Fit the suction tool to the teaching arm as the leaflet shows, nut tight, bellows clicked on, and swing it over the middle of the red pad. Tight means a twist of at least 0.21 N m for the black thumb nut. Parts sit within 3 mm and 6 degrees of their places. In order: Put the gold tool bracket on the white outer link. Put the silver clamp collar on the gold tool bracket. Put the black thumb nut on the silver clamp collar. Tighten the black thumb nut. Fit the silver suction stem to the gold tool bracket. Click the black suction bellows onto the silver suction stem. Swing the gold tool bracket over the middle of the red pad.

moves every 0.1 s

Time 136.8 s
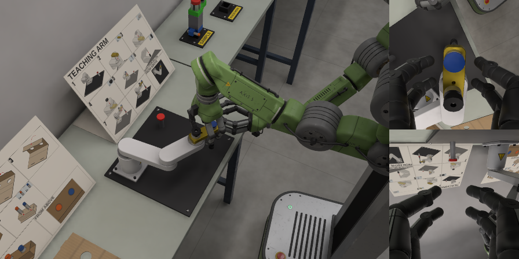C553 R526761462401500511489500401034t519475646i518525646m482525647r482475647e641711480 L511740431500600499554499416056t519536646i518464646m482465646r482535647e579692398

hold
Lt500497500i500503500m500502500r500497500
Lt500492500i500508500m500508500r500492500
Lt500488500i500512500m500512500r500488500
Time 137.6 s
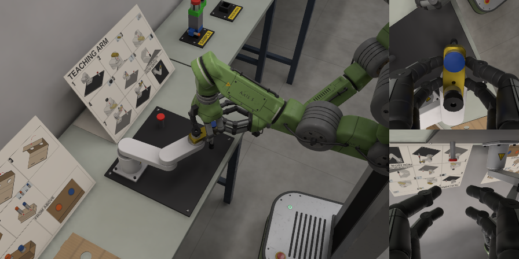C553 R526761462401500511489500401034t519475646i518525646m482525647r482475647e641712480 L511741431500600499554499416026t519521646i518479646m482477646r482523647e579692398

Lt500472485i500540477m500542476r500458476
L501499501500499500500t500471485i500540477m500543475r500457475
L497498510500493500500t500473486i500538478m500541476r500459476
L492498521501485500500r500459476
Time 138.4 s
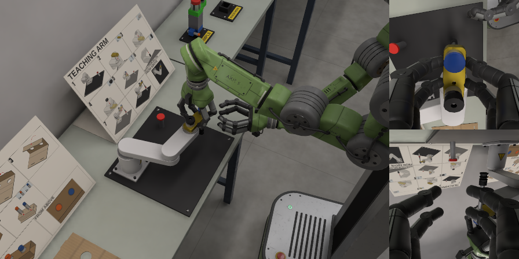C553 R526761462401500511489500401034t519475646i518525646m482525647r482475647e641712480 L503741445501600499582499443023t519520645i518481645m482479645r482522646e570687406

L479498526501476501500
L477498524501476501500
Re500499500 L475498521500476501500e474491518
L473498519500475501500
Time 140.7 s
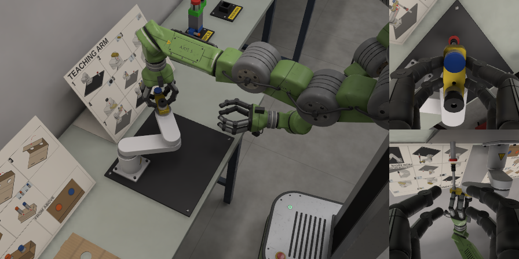C553 R526761462401500511489500401034t519475646i518525646m482525647r482475647e642712480 L474741463501600500595499530024t519520645i518480645m482479645r482522646e540668423

Li500499500m500499500r500501500
Lt500501500i500499500m500499500r500501500
Lt500501500i500498500m500498500r500501500
Lt500502500i500498500m500498500r500501500
Lt500509500i500490500m500491500r500507500
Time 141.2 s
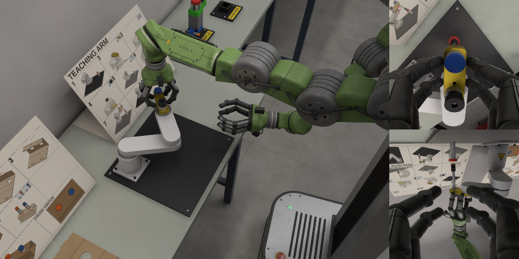C553 R525761462401500511489500401034t519475646i518525646m482525647r482475647e642712480 L474741463501600500596499530030t519524646i518478646m482476646r482526647e540668424

L502499499t500512501i500487501m500489501r500511500
Lr500509500
L502498499m500495500
L502493499
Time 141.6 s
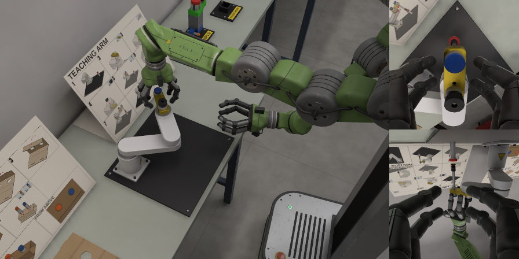C553 R525761462401500511489500401034t519475646i518525646m482525647r482475647e642712480 L474740463501600500596499529054t519535647i518466647m482466647r482535647e540668424

L502486499
L502479499i500499500m500499500
L502473498
L502466498
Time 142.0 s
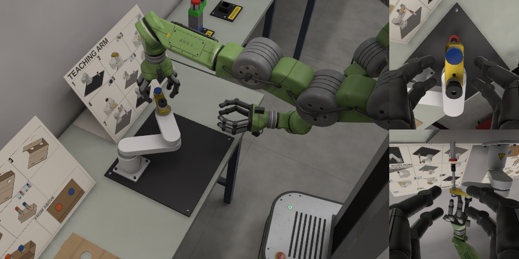C553 R525761462401500511489500401034t519475646i518525646m482525647r482475647e642712480 L474733463501600500596499529055t519535647i518465647m482465646r482536647e541664423

L502461499
L502465499
L502475499
L502486499
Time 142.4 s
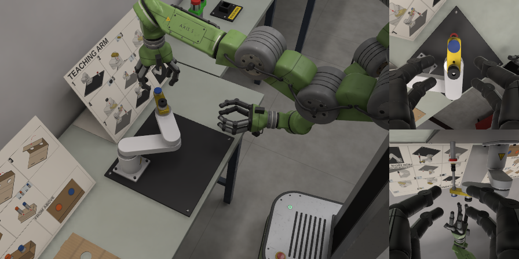C553 R526761462401500511489500401034t519475646i518525646m482525647r482475647e642712480 L474719463500600500596499529055t519535647i518465647m482464646r482536647e541656423

hold
hold
hold
hold
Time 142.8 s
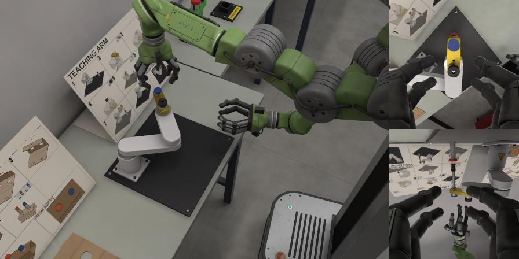C553 R525761462401500511489500401034t519475646i518525646m482525647r482475647e642712480 L474718463501600500596499529055t519535647i518465647m482464646r482536647e541655423

hold
hold
hold
hold
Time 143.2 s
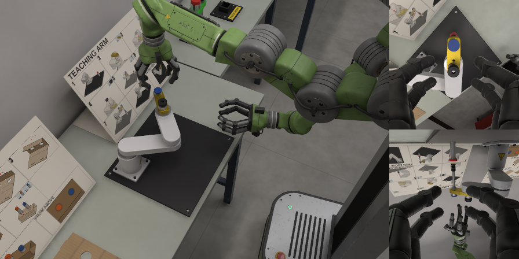C553 R526761462401500511489500401034t519475646i518525646m482525647r482475647e642712480 L474718463501600500596499529055t519535647i518465647m482464646r482536647e541655423

done
